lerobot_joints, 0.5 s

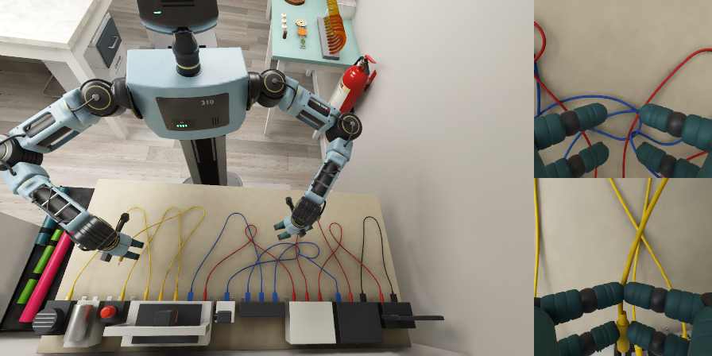R joints 49 68 -66 114 71 -83 -23, 411 -290 95, 1 0 -100, 39 92 1, 0, tips 19 -6 108, 19 7 108, -19 10 108, -19 -10 108. L joints 65 62 -81 105 75 -81 -39, 451 277 101, 0 0 -100, -13 99 0, 22, tips 19 19 109, 19 -19 109, -19 -19 109, -19 19 109. Torso joints 797. Base. Camera 643 25 984, -42 21 -88, 22 97 13
{"right_j1.pos": 48.9, "right_j2.pos": 68.2, "right_j3.pos": -65.5, "right_j4.pos": 114.5, "right_j5.pos": 70.9, "right_j6.pos": -82.6, "right_j7.pos": -22.8, "right_grip.pos": 0, "right_thumb_x.pos": 18.6, "right_thumb_y.pos": -5.6, "right_thumb_z.pos": 108.0, "right_index_x.pos": 18.6, "right_index_y.pos": 7.2, "right_index_z.pos": 107.9, "right_middle_x.pos": -18.6, "right_middle_y.pos": 9.9, "right_middle_z.pos": 108.0, "right_ring_x.pos": -18.6, "right_ring_y.pos": -10.1, "right_ring_z.pos": 108.1, "left_j1.pos": 65.5, "left_j2.pos": 61.7, "left_j3.pos": -80.5, "left_j4.pos": 105.3, "left_j5.pos": 75.4, "left_j6.pos": -81.2, "left_j7.pos": -38.7, "left_grip.pos": 20, "left_thumb_x.pos": 18.6, "left_thumb_y.pos": 19.3, "left_thumb_z.pos": 109.0, "left_index_x.pos": 18.6, "left_index_y.pos": -19.3, "left_index_z.pos": 109.3, "left_middle_x.pos": -18.6, "left_middle_y.pos": -19.2, "left_middle_z.pos": 109.0, "left_ring_x.pos": -18.6, "left_ring_y.pos": 18.8, "left_ring_z.pos": 109.4, "t1.pos": 797.2, "forward.pos": 0.0, "left.pos": 0.0, "turn_left.pos": 0.0}

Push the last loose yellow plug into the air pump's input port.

{"right_j1.pos": 49.7, "right_j2.pos": 63.5, "right_j3.pos": -68.1, "right_j4.pos": 87.1, "right_j5.pos": 72.8, "right_j6.pos": -73.3, "right_j7.pos": -54.7, "right_grip.pos": 0, "right_thumb_x.pos": 18.6, "right_thumb_y.pos": -0.2, "right_thumb_z.pos": 103.6, "right_index_x.pos": 18.6, "right_index_y.pos": -2.1, "right_index_z.pos": 101.0, "right_middle_x.pos": -18.6, "right_middle_y.pos": 0.8, "right_middle_z.pos": 101.8, "right_ring_x.pos": -18.6, "right_ring_y.pos": -0.9, "right_ring_z.pos": 101.7, "left_j1.pos": 65.5, "left_j2.pos": 61.7, "left_j3.pos": -80.5, "left_j4.pos": 105.3, "left_j5.pos": 75.4, "left_j6.pos": -81.2, "left_j7.pos": -38.7, "left_grip.pos": 20, "left_thumb_x.pos": 18.6, "left_thumb_y.pos": 18.5, "left_thumb_z.pos": 109.1, "left_index_x.pos": 18.6, "left_index_y.pos": -18.8, "left_index_z.pos": 109.0, "left_middle_x.pos": -18.6, "left_middle_y.pos": -18.8, "left_middle_z.pos": 109.3, "left_ring_x.pos": -18.6, "left_ring_y.pos": 18.4, "left_ring_z.pos": 109.3, "t1.pos": 797.2, "forward.pos": 0.0, "left.pos": 0.0, "turn_left.pos": 0.0}
